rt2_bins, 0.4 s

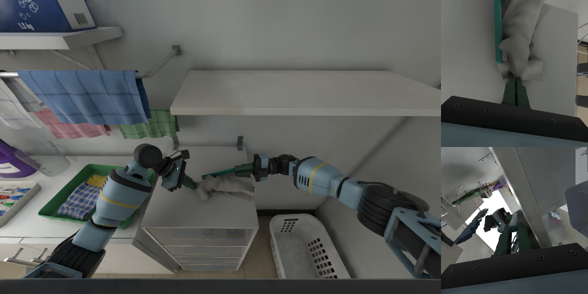R 535 -70 909, -10 99 -6, -25 -9 -96, 13. L 468 106 899, 1 -57 -82, -100 0 -1, 2. Base. Head 0 43. Camera 152 0 1397, 73 0 -68, 0 -100 0

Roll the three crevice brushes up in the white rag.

0 128 128 128 128 128 128 255 128 128 128 128 128 128 255 128 128 128 128 128
